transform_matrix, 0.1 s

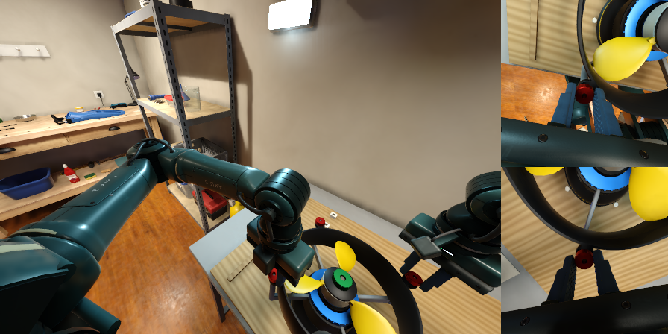R 384 -221 227, 0 2 -100, 65 76 1, 24. L 289 46 225, 1 -2 -100, -44 -90 2, 23. Base. Camera 113 31 591, 79 30 -54, 35 -94 0
right matrix: -0.757 0.653 -0.003 0.384 0.653 0.757 0.016 -0.221 0.013 0.010 -1.000 0.227; gripper: 0.024
left matrix: 0.896 -0.444 0.006 0.289 -0.443 -0.896 -0.023 0.046 0.016 0.018 -1.000 0.225; gripper: 0.023
base: 0.000 0.000 0.000

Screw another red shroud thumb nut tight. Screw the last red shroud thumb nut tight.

right matrix: -0.364 0.931 -0.005 0.383 0.931 0.364 0.024 -0.220 0.024 0.004 -1.000 0.227; gripper: 0.014
left matrix: 0.586 -0.811 0.009 0.289 -0.810 -0.586 -0.022 0.047 0.023 0.006 -1.000 0.225; gripper: 0.014
